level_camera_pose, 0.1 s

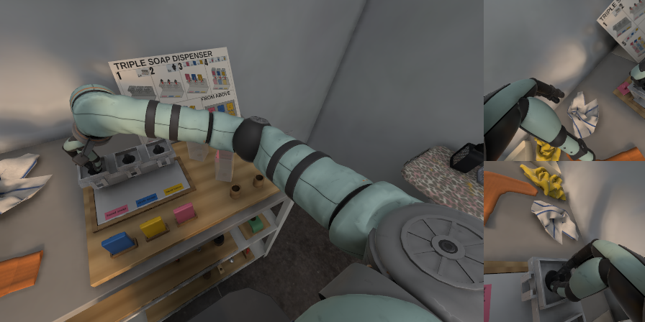R -342 383 309, -3 100 0, -97 -3 25, 3, tips 13 29 104, 13 50 105, 5 38 53. L -450 128 160, 0 100 0, 51 0 -86, 81, tips 13 10 103, 18 -89 104, 3 -90 105. Base. Head -31 41. Camera 1369, 5 74 67, 100 -7 0
R414596327497600500403497525003t500500500i500500500m500500500 L387532290500600500551500414081t500500500i500500500m500500500 B500500500 E500500

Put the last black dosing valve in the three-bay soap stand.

R415596327497600500403497525000
